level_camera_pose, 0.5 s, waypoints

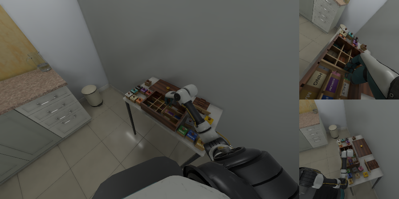R 144 584 491, 1 100 3, -68 -1 73, 0, tips 15 39 124, 28 51 124, 6 54 125, -10 40 62, -19 36 58. Base. Camera 699, 0 74 68, 100 0 0
R536646373501600503432499573000t500500500i500500500m500500500r500500500l500500500 B500500500

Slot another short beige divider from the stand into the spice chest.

R536649372503600506431498572000t505533482i492485492m499484491l501500500
